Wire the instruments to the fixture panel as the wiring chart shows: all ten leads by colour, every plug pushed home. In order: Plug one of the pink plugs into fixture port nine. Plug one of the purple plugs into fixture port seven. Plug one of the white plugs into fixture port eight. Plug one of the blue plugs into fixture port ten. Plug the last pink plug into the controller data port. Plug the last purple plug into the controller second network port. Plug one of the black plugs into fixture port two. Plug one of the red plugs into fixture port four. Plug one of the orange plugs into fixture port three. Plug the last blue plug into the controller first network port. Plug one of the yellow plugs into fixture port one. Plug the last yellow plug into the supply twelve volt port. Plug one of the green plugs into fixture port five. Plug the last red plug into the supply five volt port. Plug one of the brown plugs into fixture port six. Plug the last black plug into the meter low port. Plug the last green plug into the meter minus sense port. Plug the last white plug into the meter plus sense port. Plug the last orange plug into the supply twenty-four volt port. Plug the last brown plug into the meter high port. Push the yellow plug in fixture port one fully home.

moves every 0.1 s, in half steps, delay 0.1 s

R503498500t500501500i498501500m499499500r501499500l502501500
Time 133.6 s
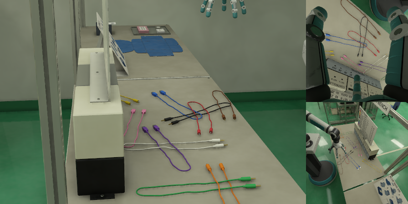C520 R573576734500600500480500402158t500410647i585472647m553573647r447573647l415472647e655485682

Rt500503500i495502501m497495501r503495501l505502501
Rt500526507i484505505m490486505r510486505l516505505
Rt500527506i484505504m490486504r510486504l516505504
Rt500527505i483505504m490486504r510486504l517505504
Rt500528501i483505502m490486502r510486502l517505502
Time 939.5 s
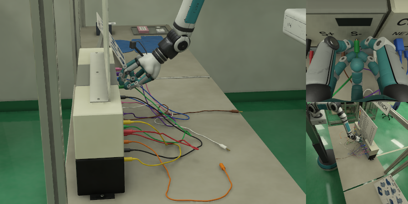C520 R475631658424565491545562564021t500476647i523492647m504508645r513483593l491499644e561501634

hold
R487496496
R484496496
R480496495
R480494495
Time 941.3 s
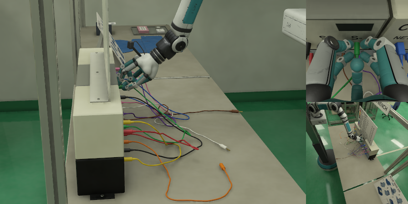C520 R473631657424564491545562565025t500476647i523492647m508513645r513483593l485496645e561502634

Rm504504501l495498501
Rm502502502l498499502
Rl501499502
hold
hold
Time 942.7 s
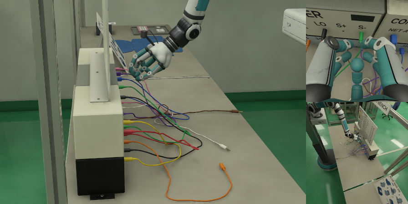C520 R490620656427565479534561572029t500476647i523492647m512517646r513483593l481493647e571487638

R574474470500442500500
R575482469500440500500
R574488468499440499500
R574496468499438499500
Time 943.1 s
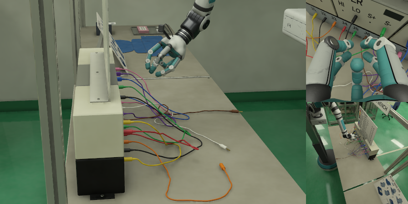C520 R506615649441565452503560580029t500476647i523492647m512517646r513483593l481493647e577485642

R572508466499438499500
R572520466499440499500
R571530465499440499500
R571542465500438500500
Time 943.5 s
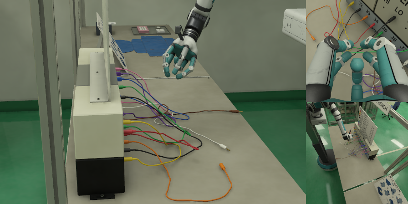C520 R522618642468565432468561573029t500476647i523492647m512517646r513483593l481493647e576490644

R572552463501438499500
R571562462501440499500
R569570463500440500500
R569578463500440500500
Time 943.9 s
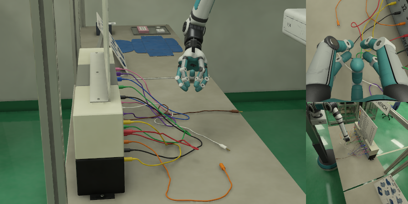C520 R536628635497566425443560555029t500476647i523492647m512517646r513483593l481493647e572498645

R567582464501444499500
R557586468501452499500
R546586474501462499500
R532578483500474500500
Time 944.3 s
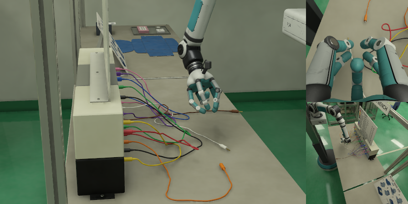C520 R552648627530565430425561525029t500476647i523492647m512517646r513483593l481493647e564516642

R519564491501486501500
R510546495503494500500
R503528497
R501512499
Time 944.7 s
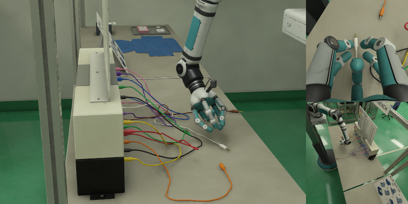C520 R556661626537565434423561518029t500476647i523492647m512517646r513483593l481493647e562527641

hold
hold
R501498499
R503500497
R505502491499498501500
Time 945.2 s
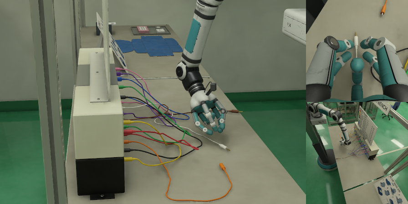C520 R555662626536566434423561518029t500476647i523492647m512517646r513483593l481493647e562527641

R511506483499496501500
R516514474500494500500
R519522468500492500500
R517528470500492500500
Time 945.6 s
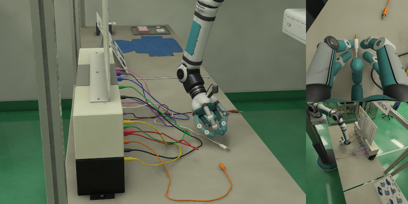C520 R558665622539565435422561515029t500476647i523492647m512517646r513483593l481493647e561529640

R516530474
R512528484500498500500
R505522494501498501500
R503514497
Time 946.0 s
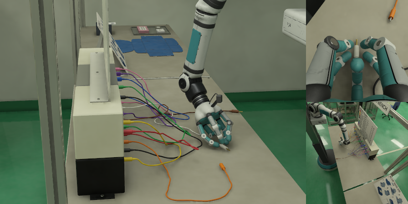C520 R560671618541565436422561512029t500476647i523492647m512517646r513483593l481493647e560534638

R501508499
Rm498501502l498503501
Rm495503502l496507501
Rm493505502l494510501
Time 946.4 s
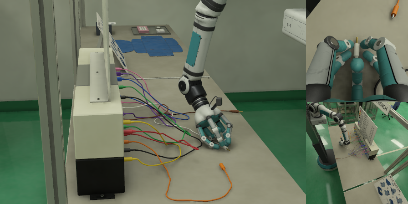C520 R560672618541566437421561512027t500476647i523492647m513514646r513483593l482491646e560534638

Rm492509502l493510501
Rm489499500l504511500
Rm488490492l509509497
Rm488491492
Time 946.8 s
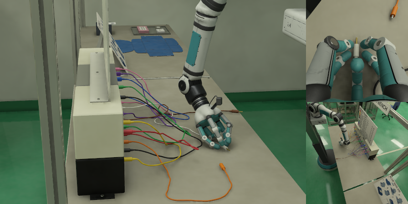C520 R560672618541566437422561512023t500476647i523492647m508510646r513483593l485493647e560534638

Rm495496496l502506499
Rm497499498l496506501
Rm496498498l495506502
Rm496497497l493506502
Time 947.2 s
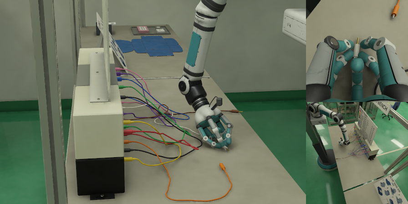C520 R560673618541566437422561512021t500476647i523492647m505509643r513483593l487493646e560535638

Rl492505502
Rl491505503
Rl490505504
Rm497497498l489504504
